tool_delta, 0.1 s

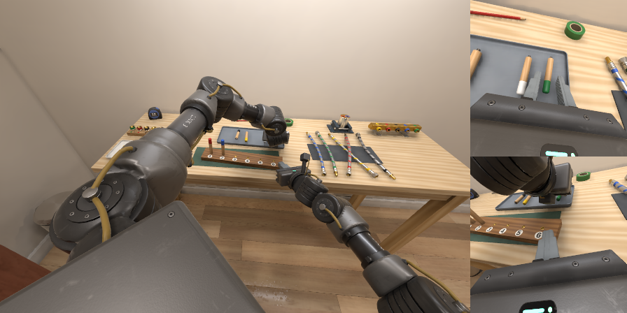R 187 502 537, -20 33 92, 98 0 21, 0. L 196 510 741, 19 58 79, 97 0 -23, 31. Camera 536, 0 65 76, 100 0 0

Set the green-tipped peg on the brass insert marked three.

R493501502500498500500 L500500502500500500500
